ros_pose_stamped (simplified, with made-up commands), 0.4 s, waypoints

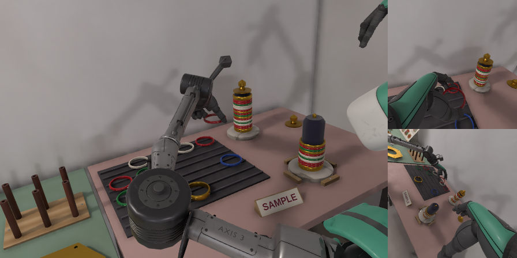R 420 -198 365, 0 -1 -100, 87 50 -1, 96, tips 15 -12 123, 21 106 124, 4 106 125, -13 107 122, -28 104 102. L 705 124 170, 13 -56 -82, -99 -12 -8, 66, tips 18 -13 126, 24 -97 126, 3 -91 125, -10 -40 66, -21 -39 59. Base. Camera -43 504 507, 84 -35 -41, -41 -91 -9
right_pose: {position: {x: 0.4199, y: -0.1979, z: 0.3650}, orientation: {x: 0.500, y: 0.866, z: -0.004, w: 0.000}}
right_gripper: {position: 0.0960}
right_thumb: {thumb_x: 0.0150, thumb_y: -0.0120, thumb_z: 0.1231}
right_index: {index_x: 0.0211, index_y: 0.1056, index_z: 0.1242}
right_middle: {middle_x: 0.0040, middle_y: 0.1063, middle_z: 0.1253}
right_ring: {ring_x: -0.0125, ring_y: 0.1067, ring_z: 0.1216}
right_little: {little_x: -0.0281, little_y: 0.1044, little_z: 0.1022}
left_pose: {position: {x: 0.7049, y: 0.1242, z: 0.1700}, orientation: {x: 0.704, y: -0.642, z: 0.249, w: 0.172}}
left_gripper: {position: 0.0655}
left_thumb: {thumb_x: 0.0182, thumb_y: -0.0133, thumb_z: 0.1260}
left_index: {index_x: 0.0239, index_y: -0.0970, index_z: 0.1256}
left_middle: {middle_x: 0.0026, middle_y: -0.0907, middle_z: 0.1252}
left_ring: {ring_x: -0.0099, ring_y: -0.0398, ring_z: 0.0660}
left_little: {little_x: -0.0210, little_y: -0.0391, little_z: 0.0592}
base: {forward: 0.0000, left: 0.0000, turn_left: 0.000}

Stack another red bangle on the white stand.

right_pose: {position: {x: 0.4200, y: -0.1979, z: 0.3651}, orientation: {x: 0.501, y: 0.866, z: -0.004, w: 0.001}}
left_pose: {position: {x: 0.5962, y: 0.0044, z: 0.2043}, orientation: {x: 0.582, y: -0.753, z: 0.214, w: 0.219}}
left_gripper: {position: 0.0506}
left_thumb: {thumb_x: 0.0178, thumb_y: -0.0186, thumb_z: 0.1258}
left_index: {index_x: 0.0240, index_y: -0.0973, index_z: 0.1256}
left_middle: {middle_x: 0.0032, middle_y: -0.0864, middle_z: 0.1249}
left_ring: {ring_x: -0.0102, ring_y: -0.0405, ring_z: 0.0661}
left_little: {little_x: -0.0207, little_y: -0.0391, little_z: 0.0591}
